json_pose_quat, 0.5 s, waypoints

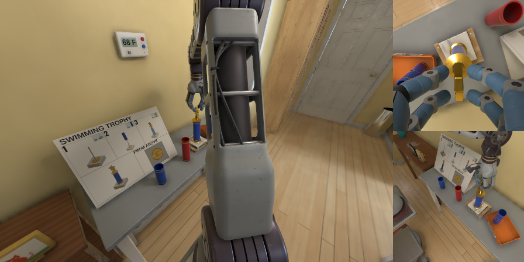R 749 -374 256, 0 0 -100, 37 93 0, 21, tips 19 -19 146, 18 18 147, -18 18 146, -18 -19 147. Camera 292 125 544, 57 -62 -55, -74 -68 0
{"arm": {"position": [0.749, -0.374, 0.256], "rotation": [0.003, -0.188, -0.982, -0.002], "gripper": 0.021, "thumb": [0.019, -0.019, 0.146], "index": [0.018, 0.018, 0.147], "middle": [-0.018, 0.018, 0.146], "ring": [-0.018, -0.019, 0.147]}}

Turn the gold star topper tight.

{"arm": {"position": [0.750, -0.374, 0.251], "rotation": [0.003, -0.661, -0.750, 0.001], "thumb": [0.019, -0.018, 0.147], "index": [0.018, 0.019, 0.147], "ring": [-0.018, -0.018, 0.147]}}
